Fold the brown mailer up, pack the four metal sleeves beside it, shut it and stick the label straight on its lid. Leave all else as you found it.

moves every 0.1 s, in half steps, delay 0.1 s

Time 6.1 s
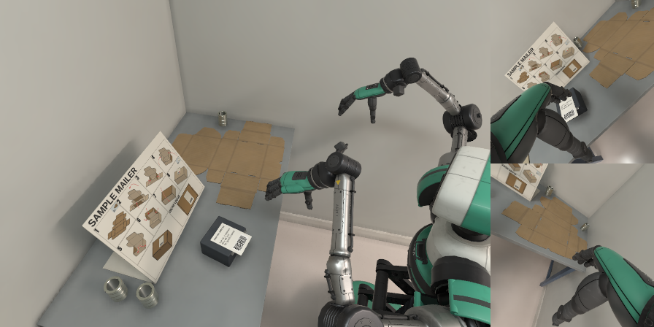C544 R606642464499600501409499542096t515488623i521606624m504606625r487607622l472604602e700640458 L537656378499600501590502457096t515512623i521394624m504394625r487393622l472396602e553646290

R500458500e514442490 L500458500e513462500
R502458501e512442489 L500460500e513460500
R502460501e511446491 L501462498e511462499
R500458500e510444491 L500460500e513462500
R498458499e510444491 L500458500e512460502
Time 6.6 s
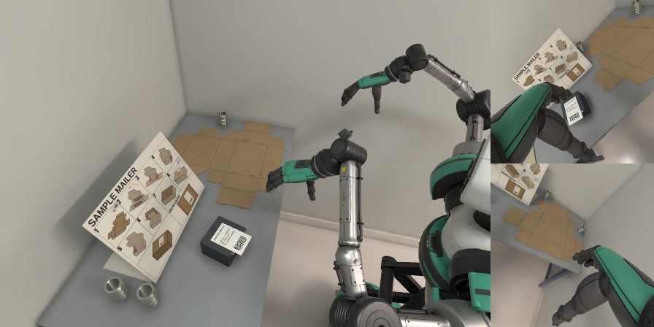C544 R606631464499600501409499542096t515488623i521606624m504606625r487607622l472604602e703625456 L536645378499600502590502457096t515512623i521394624m504394625r487393622l472396602e556636290

R500462500e509446492 L500462500e510464501
R500460500e510444491 L500460500e510462501
R499458502e507444492 L500458500e510460501
R500460500e506448494 L500460500e510462501
R500458500e507446492 L498458499e510462501
